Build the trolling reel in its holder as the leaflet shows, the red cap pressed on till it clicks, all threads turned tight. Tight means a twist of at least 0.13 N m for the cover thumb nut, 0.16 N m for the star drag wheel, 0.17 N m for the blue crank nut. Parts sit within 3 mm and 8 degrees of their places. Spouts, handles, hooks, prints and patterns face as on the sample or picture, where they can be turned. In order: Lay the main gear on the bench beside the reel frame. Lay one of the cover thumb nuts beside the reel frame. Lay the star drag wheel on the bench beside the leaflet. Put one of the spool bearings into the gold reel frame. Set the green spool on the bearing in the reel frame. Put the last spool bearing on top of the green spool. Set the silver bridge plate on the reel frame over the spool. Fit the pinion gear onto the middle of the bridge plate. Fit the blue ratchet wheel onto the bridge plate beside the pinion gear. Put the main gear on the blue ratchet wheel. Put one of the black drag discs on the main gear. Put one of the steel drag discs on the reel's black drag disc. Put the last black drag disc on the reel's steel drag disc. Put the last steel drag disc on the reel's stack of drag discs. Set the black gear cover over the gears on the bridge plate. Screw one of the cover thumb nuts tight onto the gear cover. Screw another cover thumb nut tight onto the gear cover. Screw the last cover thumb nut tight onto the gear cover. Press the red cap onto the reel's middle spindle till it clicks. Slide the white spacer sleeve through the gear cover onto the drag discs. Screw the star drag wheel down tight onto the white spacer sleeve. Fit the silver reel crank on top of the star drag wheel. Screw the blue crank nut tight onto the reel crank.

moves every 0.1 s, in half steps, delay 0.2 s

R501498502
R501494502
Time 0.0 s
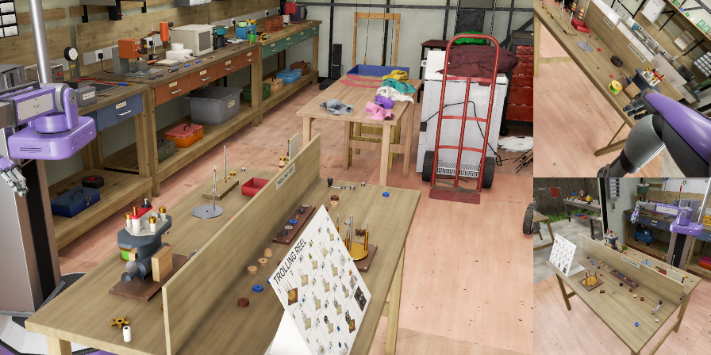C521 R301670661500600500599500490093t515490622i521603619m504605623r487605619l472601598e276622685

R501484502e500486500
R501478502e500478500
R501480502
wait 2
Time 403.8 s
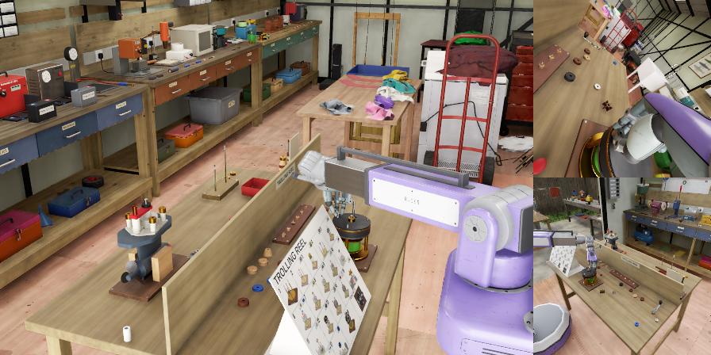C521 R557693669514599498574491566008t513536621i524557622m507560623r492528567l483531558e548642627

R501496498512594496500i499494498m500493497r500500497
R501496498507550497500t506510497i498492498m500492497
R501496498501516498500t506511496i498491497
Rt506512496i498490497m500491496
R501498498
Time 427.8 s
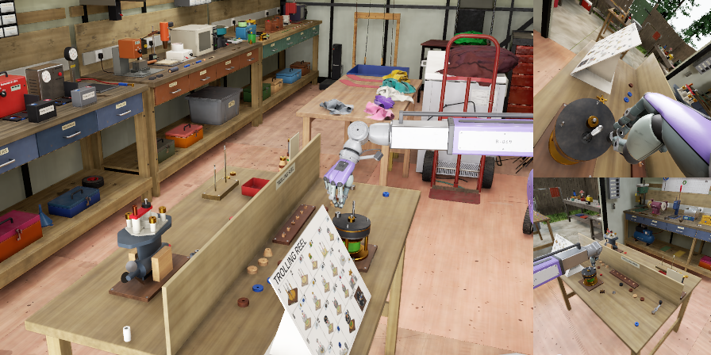C521 R559685669500600501437501423008t514535621i523557622m506559622r492528564l483531557e597633686

R512506430500462500500t503518493
R526518446498472499500i498491497m500492497
R534526467498482499500
R529520487
hold
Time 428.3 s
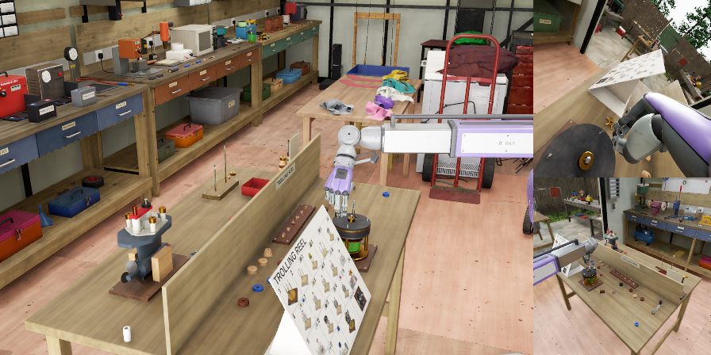C521 R559685650500600501468501405008t515535621i524558622m506559622r492528564l483531557e590633674

hold
hold
hold
R502496501499498502500
R502498501
R504506505
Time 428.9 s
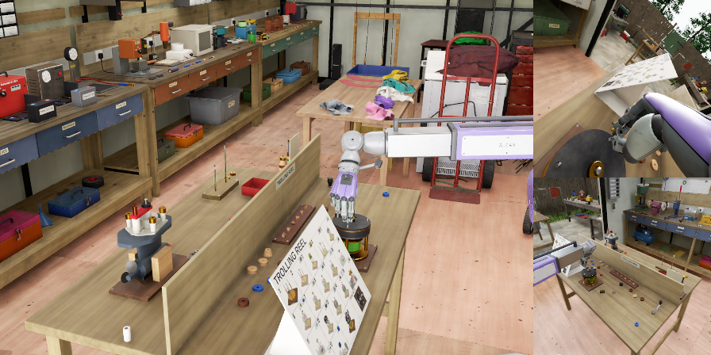C521 R563688648500600501471501404008t515535621i524558622m507559623r492528564l483531557e592636673

R505514508
R503516507
R502512504
hold
R503500502
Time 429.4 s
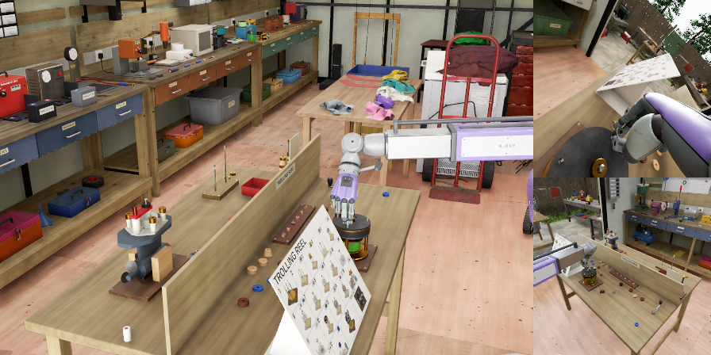C521 R563690649500600500472500404008t515535621i524558622m507559623r492528564l483531557e592638674

hold
hold
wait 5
R503502502
R503506502
hold
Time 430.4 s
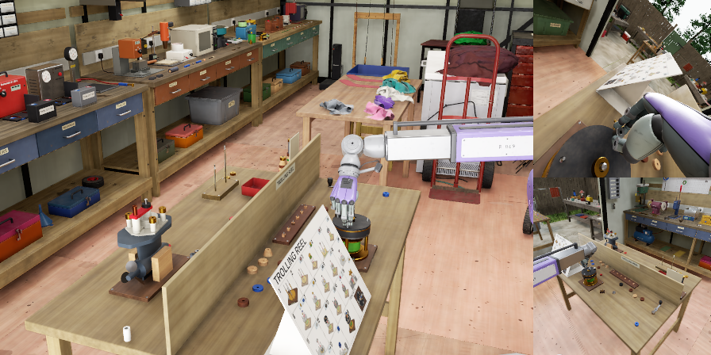C521 R563691649500600500472500404008t515535621i524558622m507559623r492528564l483531557e592639674

R502500501t501517493
R502496501498500499500
hold
hold
R503496502500546500500t500515494i498491497
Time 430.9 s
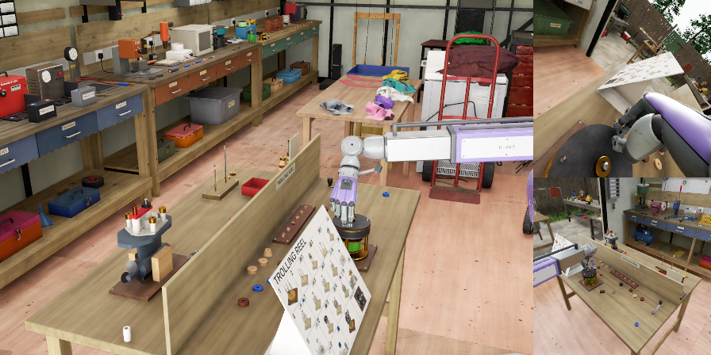C521 R563692649500600500472500404008t515535621i523558622m507559623r492528564l483531557e592640674

R503496502500592500500t500514495m499493497
R503494502502618501500t500513495i499492498m499494497
R502494501502620501500
R502494501501620503500t501512496
R503494502501616503500i498493498
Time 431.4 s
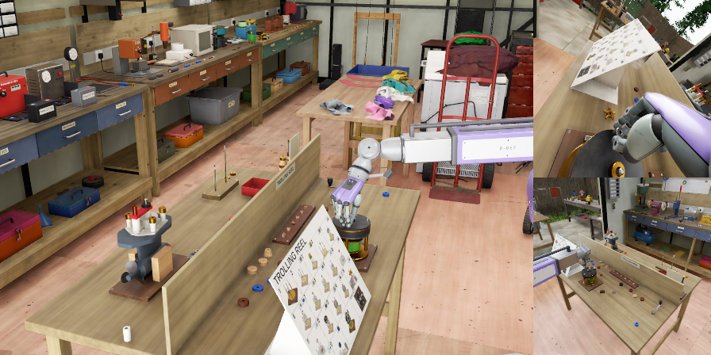C521 R563692649501600500424501436009t515535621i524559622m506559623r492528564l483531557e604639669

R502494504501614503500
R501494503502614501500t501511496
R501494503502616501500
R501494503502620501500
R501494503502622501500
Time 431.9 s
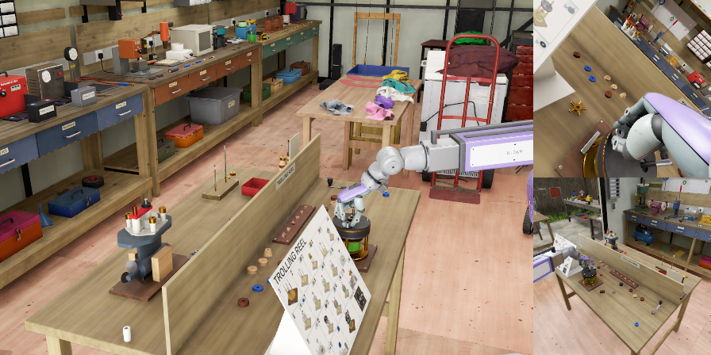C521 R563692649501600499404501528009t515535622i524558622m506559622r492528564l483531557e616639650

R502494504503622499500
R502494504503620499500
R502494504503620499500t500512495m500496498
R503494502501620498500
R503494502501618498500t500511496i499495499m500497499
